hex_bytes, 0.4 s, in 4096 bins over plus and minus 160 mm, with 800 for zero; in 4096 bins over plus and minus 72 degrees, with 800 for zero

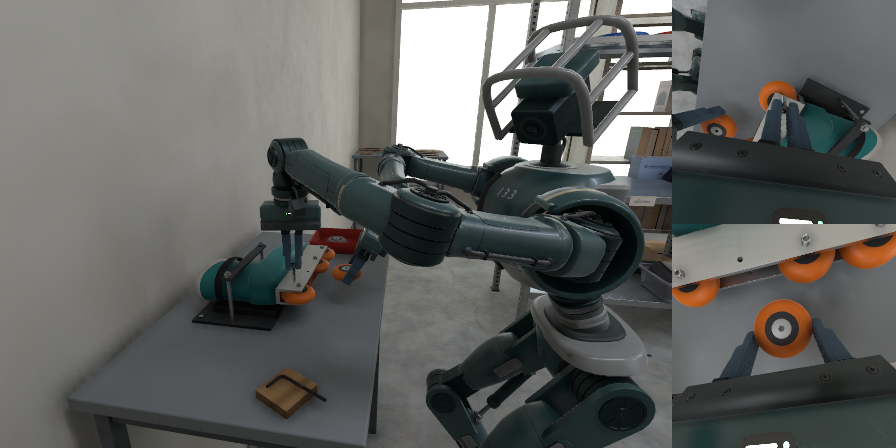R 32 362 771, -48 87 9, 17 -1 99, 68. L -86 288 659, 0 100 0, -100 0 -3, 9. Base. Camera 438, 0 30 95, 100 1 0

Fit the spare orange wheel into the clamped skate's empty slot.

8656AA8917F780081278D800800800800800800FFF800800800
